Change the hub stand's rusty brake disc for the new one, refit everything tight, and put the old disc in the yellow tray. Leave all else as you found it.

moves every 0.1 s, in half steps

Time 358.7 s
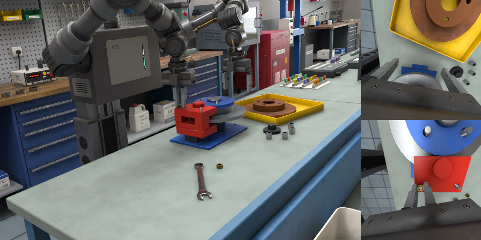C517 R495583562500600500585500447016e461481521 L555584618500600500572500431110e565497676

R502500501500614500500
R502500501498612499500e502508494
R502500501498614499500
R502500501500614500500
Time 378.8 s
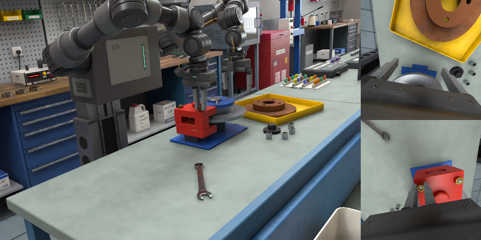C517 R513583547500600500427500569016e465495513 L555584618500600500572500431110e565497676

R500502500500612500500
R500502500500608500500e500498503
R500502500500588500500
R500502500500564500510e502502501
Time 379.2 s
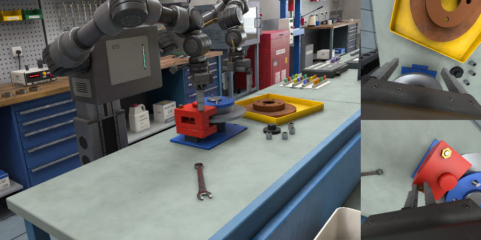C517 R513583547500600500496500600016e465494513 L555584618500600500572500431110e565497676

R500502500500534500500
hold
hold
R500498500500494500500
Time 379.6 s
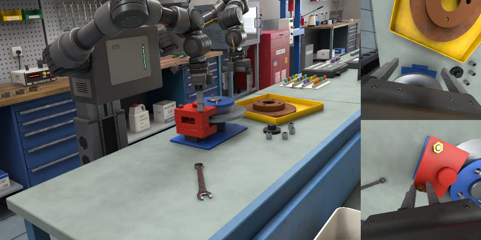C517 R513583547500600500511500599026e465495513 L555584618500600500572500431110e565497676

R500498500500464500500
R500500500500430500500
R500500500500406500500e497480513
R500500500500394500500
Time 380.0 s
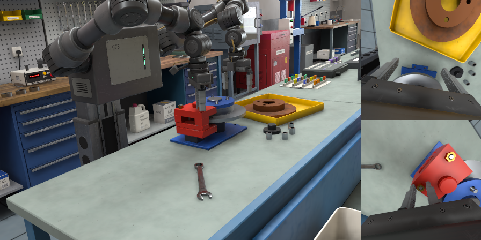C517 R513583547500600500466500594026e464493514 L555584618500600500572500431110e565497676

R500498500500388500500
R500498500500388500500e496476515
R498500499500390500500
R500500500500388500500
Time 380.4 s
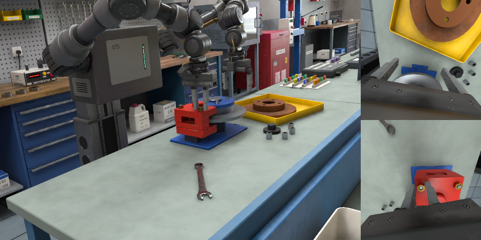C517 R513583547500600500408500538026e464488518 L555584618500600500572500431110e565497676

R500500500500390500500e495476519
R500500500500390500500
R500498500500390500500
R500498500502388501500e497478520
